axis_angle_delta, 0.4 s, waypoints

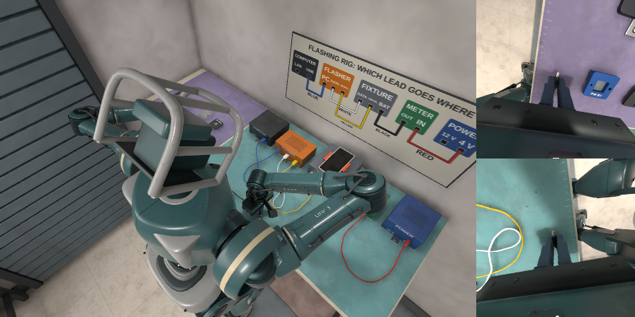R 242 -49 30, -1 0 -100, -100 0 1, 9. L 248 444 29, 1 0 -100, 100 0 1, 9. Base. Camera -64 -340 904, 39 48 -79, 72 -69 -6

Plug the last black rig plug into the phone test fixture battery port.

right position: 5.7 0.1 4.4; rotation: 0.27 0.95 -0.18 0.3; gripper: 0.0
left position: 5.7 -0.1 4.5; rotation: -0.80 -0.59 -0.05 0.6; gripper: 0.0
base: 0.0 0.0 0.0
